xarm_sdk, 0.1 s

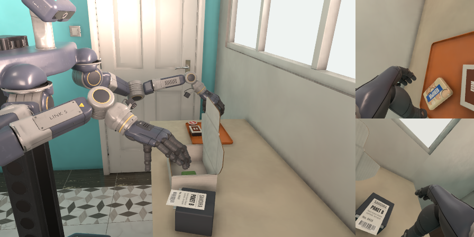R 489 -298 231, 33 -7 -94, 92 -19 34, 96, tips 15 -12 123, 21 106 124, 4 106 125, -13 107 122, -28 104 102. L 657 492 100, 18 33 -93, -89 46 -1, 74, tips 15 -2 125, 22 -91 125, 4 -91 125, -12 -92 122, -28 -92 108. Base. Camera 557 -915 599, -6 93 -36, 100 7 2
right.set_servo_cartesian([488.9, -297.6, 231.2, 160.1, 0.1, 78.0])
right.set_gripper_position(850)
right.move_thumb(15.0, -12.0, 123.1)
right.move_index(21.1, 105.7, 124.2)
right.move_middle(4.0, 106.4, 125.3)
right.move_ring(-12.5, 106.7, 121.6)
right.move_little(-28.1, 104.4, 102.2)
left.set_servo_cartesian([656.8, 492.0, 100.4, -179.6, 22.1, -117.5])
left.set_gripper_position(653)
left.move_thumb(14.7, -2.4, 124.6)
left.move_index(21.5, -91.0, 125.4)
left.move_middle(4.1, -91.3, 125.0)
left.move_ring(-12.1, -91.9, 121.8)
left.move_little(-27.7, -92.0, 108.2)
base.move(0.0, 0.0, 0.0)

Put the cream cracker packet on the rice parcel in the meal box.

right.move_thumb(14.9, -12.0, 123.1)
right.move_index(21.1, 105.6, 124.2)
right.move_middle(3.9, 106.3, 125.3)
right.move_ring(-12.6, 106.7, 121.6)
left.set_servo_cartesian([657.7, 492.2, 79.6, -179.7, 22.1, -117.0])
left.set_gripper_position(655)
left.move_thumb(14.7, -2.7, 124.7)
left.move_index(21.5, -91.1, 125.3)
left.move_ring(-12.1, -92.1, 121.8)
left.move_little(-28.0, -93.9, 108.1)
base.move(0.0, -0.1, 0.0)
